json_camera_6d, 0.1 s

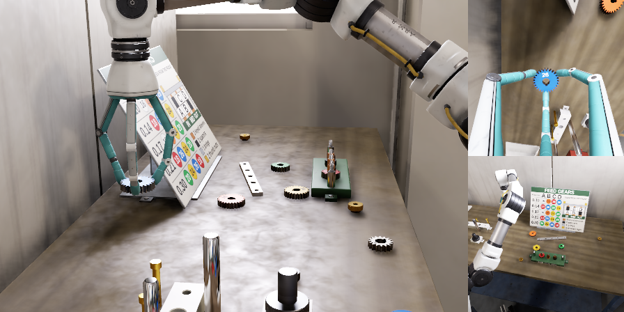R -161 42 992, 0 96 28, 90 12 -42, 51, tips 0 -30 199, 26 16 199, -30 17 199. Base. Camera 1324, -1 -96 -28
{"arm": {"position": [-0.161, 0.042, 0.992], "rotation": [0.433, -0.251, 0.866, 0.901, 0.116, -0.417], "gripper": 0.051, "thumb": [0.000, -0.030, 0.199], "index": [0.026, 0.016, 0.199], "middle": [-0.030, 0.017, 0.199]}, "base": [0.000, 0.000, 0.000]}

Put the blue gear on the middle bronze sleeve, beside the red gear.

{"arm": {"position": [-0.162, 0.018, 0.984], "rotation": [0.433, -0.251, 0.866, 0.902, 0.117, -0.417], "gripper": 0.036, "thumb": [0.000, -0.022, 0.197], "index": [0.014, 0.012, 0.196], "middle": [-0.015, 0.008, 0.195]}, "base": [0.000, 0.000, 0.000]}
